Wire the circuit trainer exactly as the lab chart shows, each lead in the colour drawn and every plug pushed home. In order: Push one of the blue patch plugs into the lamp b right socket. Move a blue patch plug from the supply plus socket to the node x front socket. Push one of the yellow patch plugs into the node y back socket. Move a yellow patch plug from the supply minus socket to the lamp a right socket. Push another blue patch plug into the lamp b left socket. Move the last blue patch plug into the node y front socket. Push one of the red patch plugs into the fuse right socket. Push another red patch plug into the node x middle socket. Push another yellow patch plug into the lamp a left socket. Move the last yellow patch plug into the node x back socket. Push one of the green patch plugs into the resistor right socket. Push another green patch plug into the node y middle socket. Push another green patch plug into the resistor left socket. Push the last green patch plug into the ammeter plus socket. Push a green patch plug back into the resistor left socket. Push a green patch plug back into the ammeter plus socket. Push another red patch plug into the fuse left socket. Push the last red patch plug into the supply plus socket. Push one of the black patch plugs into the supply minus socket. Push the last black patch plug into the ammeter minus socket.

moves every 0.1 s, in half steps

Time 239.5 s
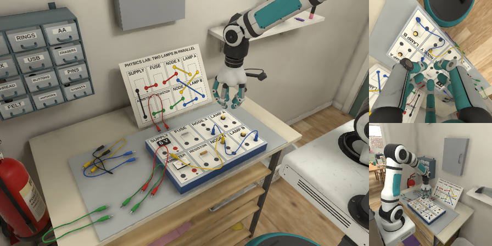C539 R542643454500600500407500463033t500476646i524492647m514520646r486520646l477493647e608523402

R485498492t500501497i530490506m500500492r500500492l469490506
R469498484t500499489i589471482m502503489r498503489l410471482
R459498480t500498487r497503490
R459498480m502502493r498502493
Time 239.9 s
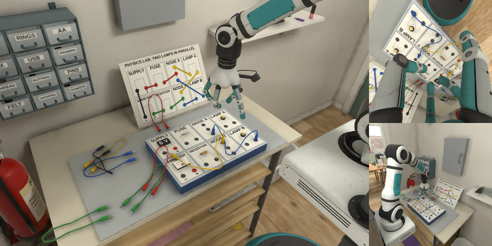C539 R535643451500600500407500463036t500475635i601467639m515521636r485521636l399467638e605524403

R461500480
R464498481
R478498487t500500499m500500499r500500499l498499498
Rt500500499
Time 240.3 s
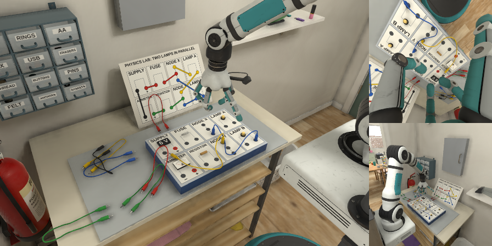C539 R528643448500600500407500463036t500474633i612464629m515521633r485521633l387464629e601525403

R504498499
hold
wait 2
Ri497501502l503501502
Ri484505512l515505512
